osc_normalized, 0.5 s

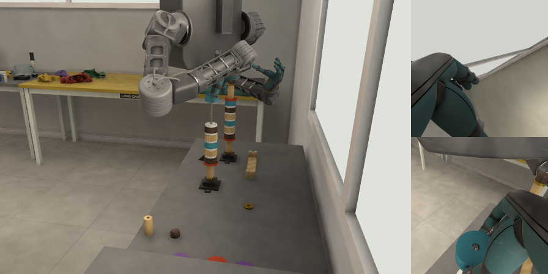R 151 -100 386, -27 -30 -91, -78 63 2, 32, tips 14 13 125, 15 74 126, 6 45 63, -10 43 56. L 204 150 492, -18 -76 63, -96 -2 -29, 96, tips 15 12 123, 21 -106 124, 4 -106 125, -13 -107 122. Base. Camera 1085 -1022 695, -68 65 -34, 69 73 1

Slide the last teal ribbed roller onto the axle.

[-0.001, -0.006, -0.430, 0.003, -0.015, 0.001, 0.65, 0.000, 0.000, 0.000, 0.000, 0.000, 0.000, 0.000, 0.000, 0.000, 0.000, 0.000, 0.000, 0.000, 0.000, 0.000, 0.000, 0.000, 0.000, -1.00, 0.000, 0.000, 0.000, 0.000, 0.000, 0.000, 0.000, 0.000, 0.000, 0.000, 0.000, 0.000, 0.000, 0.000, 0.000]
